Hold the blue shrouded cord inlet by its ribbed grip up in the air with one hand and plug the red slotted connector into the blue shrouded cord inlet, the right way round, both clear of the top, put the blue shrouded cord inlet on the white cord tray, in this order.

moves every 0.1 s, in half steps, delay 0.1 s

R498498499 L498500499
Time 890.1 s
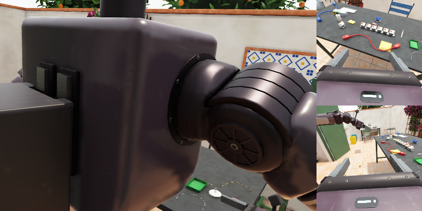C513 R553601404423507563564501577110e593549294 L449595490525550583595503470110e409566358

B500501500
B500504499
B501508498
B502512497
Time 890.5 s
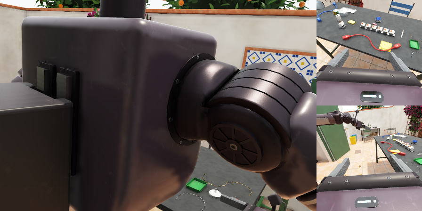C513 R552601404423507564564501577110e592549295 L448595491525550583595503470110e408566360

R496500501 L496500501 B502515496
L496500501 B502519495
B502523495
B503527494
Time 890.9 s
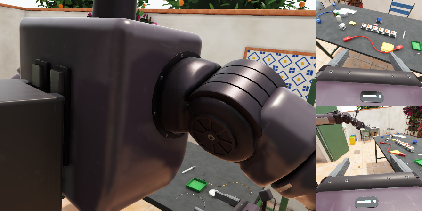C513 R547601410424507565565501576110e586549299 L445595498526550583595503468110e402566367

B504530493
B504533492
B504536491
B505539491
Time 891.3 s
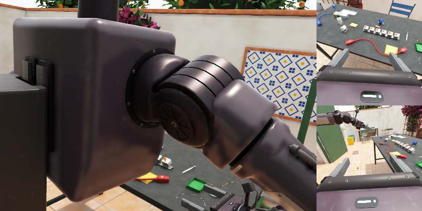C513 R539601419426507567567501574110e575549308 L439594509528550582594503466110e393566380

B506543490
B506546489
B506548488
B506551488
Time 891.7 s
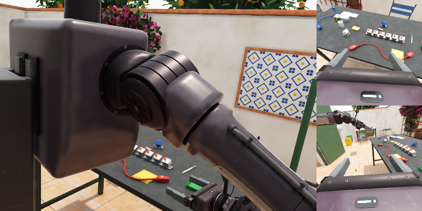C513 R528601433428507569569501572110e560549320 L431595526531550581593503463110e381566399

B507553488
B507555487
B507558486
B507560485
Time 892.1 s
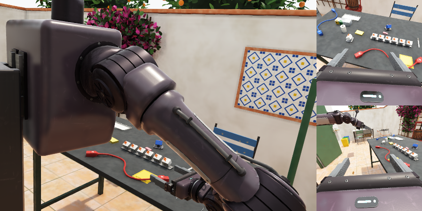C513 R515601449431507572572501569110e543549336 L422595547534550580591503459110e367566421

B508561485
B508562485
B508564485
B508566485
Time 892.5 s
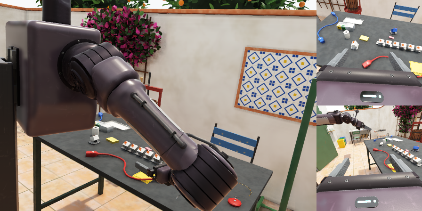C513 R502601469434507575575501566110e524549354 L413595571538550578589503455110e353566448

B509566484
B509566484
B509567484
B509567484
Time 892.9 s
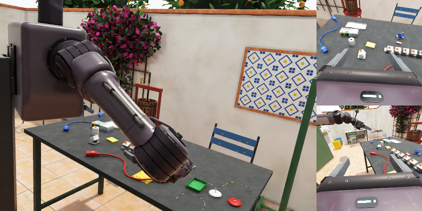C513 R489601491438507578579501562110e505549375 L405594597542550576587503450110e338566477

B509568484
B508568484
B508567484
B508566484
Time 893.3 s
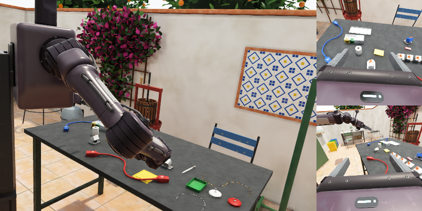C513 R476601513442507581582501558110e486549397 L398595624545550574584503446110e325566508

B509565484
B509564485
B508563485
B507562485
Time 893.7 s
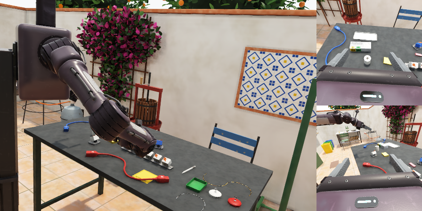C513 R465601536446507584584501554110e470549419 L393595650549550571581503442110e315566537

B507561486
B507558486
B507556486
B507554487
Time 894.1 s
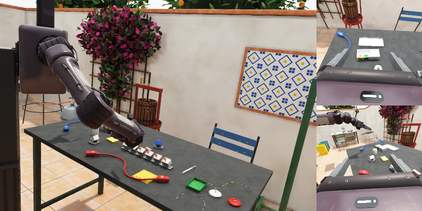C513 R456601556450507586587501550110e456549439 L389595674552550569579503438110e306566564

B507552488
B507549488
B506546489
B505543490
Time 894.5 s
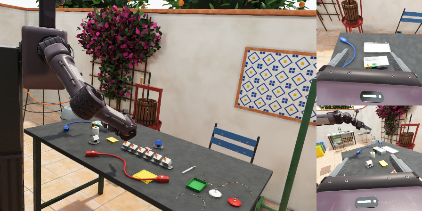C513 R450601574453507588588501547110e445549457 L387595694555550567576503436110e300566588

B505540490
B504537491
B504534492
B504531493
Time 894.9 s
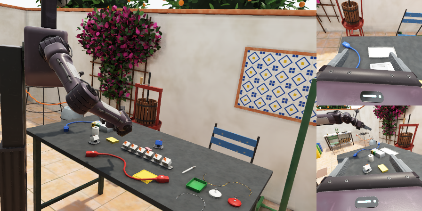C513 R444601588456507589590501544110e437549471 L385595709557550566575503433110e295566605

B503528493
B503524494
B503520495
B502516496
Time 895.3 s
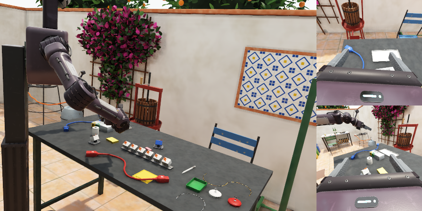C513 R442601597457507590590501543110e432549480 L385595719558550564573503432110e293566617

B501513497
B501509498
B500505499
hold
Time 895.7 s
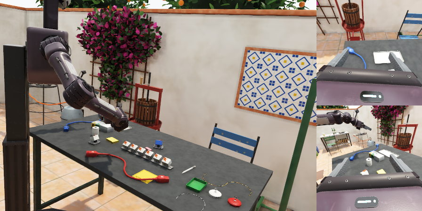C513 R441601600458507591591501542110e430549483 L385595723558550564573503432110e292566622

hold
hold
hold
hold
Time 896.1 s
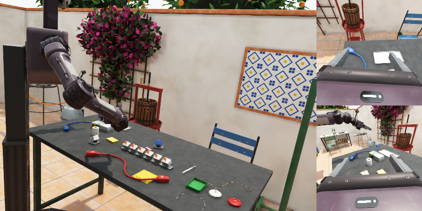C513 R441601600458507591591501542110e430549483 L385595722558550564573503432110e292566622

hold
hold
hold
R514504486495508502460 L503504503494496500460
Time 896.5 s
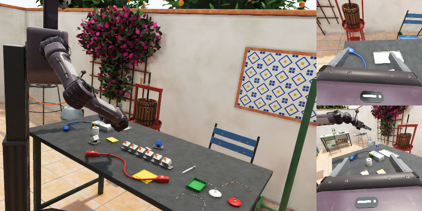C513 R441601600458507591591501542110e430549483 L385595723558550564573503432110e292566622

R533508474490518505460 L508510507485492499460
R544512467487526506460 L512514509479490499460
R548514462485530507500 L513516511475488497500
R551514461484530509500 L513516511473488499461
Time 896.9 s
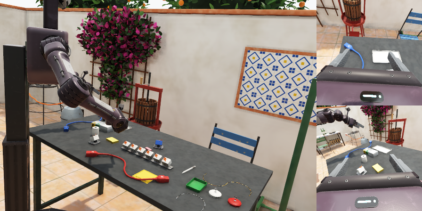C513 R450604593475515596597509524094e425546477 L388598725554559560578492438090e295570629

R551514461484530509472 L513516511473486499500
R551514459482532508500 L512516513473486499500
R551514459482532508500 L513518511473488499500
R549514460484530509500 L513518511473486499500
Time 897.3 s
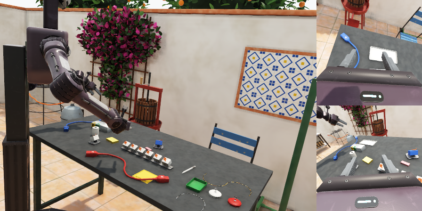C513 R462607584496527596598518499066e421540472 L391602727549570552583479449065e301575640

R549514460485530507500 L515516512473486499500
R549514458483532506500 L516514510473488499500e557522553
R547516458482532508500 L514516509473486499500
R547514458484530509500 L513516511473486499500
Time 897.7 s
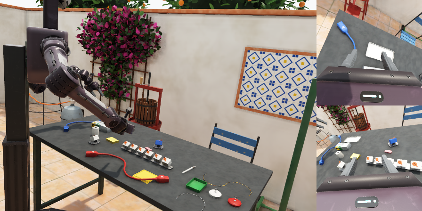C513 R474611575517540590594522473066e420535468 L395606730545579542588469464065e313579651

R547514458484530509500 L514516514473486499500e535496566
R548516456482530508500 L512518519474484501500e522482574
R548514456482530508500 L510520525477482504500e516474574
R549514454482532508500 L507522534481478506500e507468573
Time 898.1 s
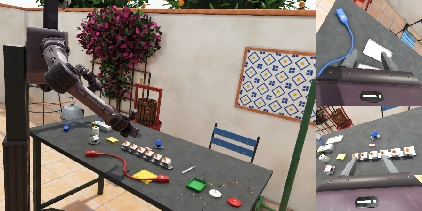C513 R485615565533553578583524449066e419531467 L398610734540586531592464482065e318576666

R547514453483532506500 L501526545486476508500e506464570
R548514451483530506500 L493526553493474512500e515470557
R548514451482530508500 L490524556501474515500e525482541
R550514452484532509500 L488522557506478517500e525486530
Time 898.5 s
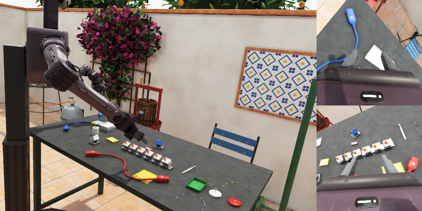C513 R496618555546565561567520428066e420530467 L397616746526591532596472502065e321570679

R548514450484532509500 L484520556510480519500
R546514449482530508500 L482518555512480519500
R546514451482530508500 L483516553515480518500
R546514451482530508500 L483516553515482518500
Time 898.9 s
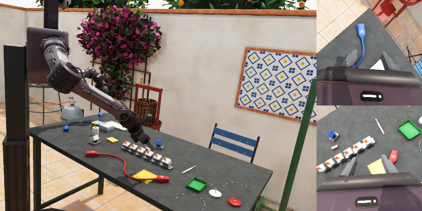C513 R507622544554575539546513412066e422533469 L394621759506590542598486516065e325566685

R543514452482530508500 L481516553515482518500
R542512456485528507500 L483514547513484517500
R537510458485526507500 L486512539512486515500
R528506464487522506500 L488510532509488512500
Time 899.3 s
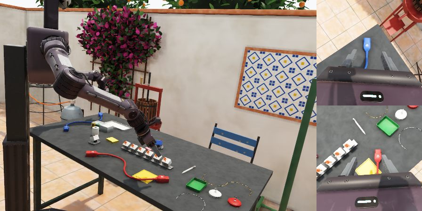C513 R517625534555582518525504403066e425539474 L391625770488586550596497528065e330562691

R520504473492516505500 L489506524507492509500
R510502484495508502500 L491500512505496504500
L495498502
hold
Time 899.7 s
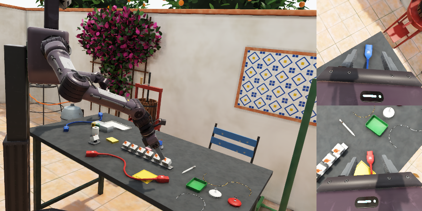C513 R520626530554583510518500402066e427541476 L389626774483584552595500532065e332560692

hold
R498500499
hold
hold
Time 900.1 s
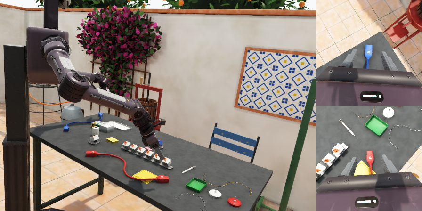C513 R520626530554583510518500402066e427541476 L389626774483584552595500531065e332560692

L499498496
hold
hold
hold
R498504499 L496502499e504508499
